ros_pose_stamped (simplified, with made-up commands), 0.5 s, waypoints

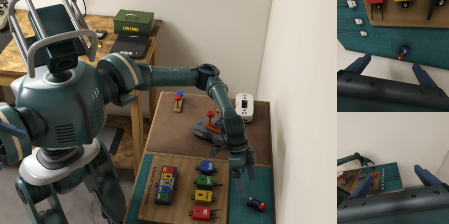R 261 -279 461, 79 54 -29, 58 -81 8, 110. L 542 328 109, 44 -6 -89, -35 91 -24, 110. Base. Camera 1065 -543 1162, -57 55 -61, 69 72 1
right_pose: {position: {x: 0.2607, y: -0.2793, z: 0.4611}, orientation: {x: -0.757, y: -0.268, z: -0.576, w: 0.151}}
right_gripper: {position: 0.1100}
left_pose: {position: {x: 0.5417, y: 0.3282, z: 0.1092}, orientation: {x: -0.200, y: 0.952, z: -0.079, w: 0.215}}
left_gripper: {position: 0.1100}
base: {forward: 0.0000, left: 0.0000, turn_left: 0.000}

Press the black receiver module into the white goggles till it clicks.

right_pose: {position: {x: 0.2607, y: -0.2793, z: 0.4610}, orientation: {x: -0.757, y: -0.268, z: -0.576, w: 0.151}}
left_pose: {position: {x: 0.5459, y: 0.3535, z: 0.0852}, orientation: {x: -0.083, y: 0.970, z: 0.030, w: 0.226}}
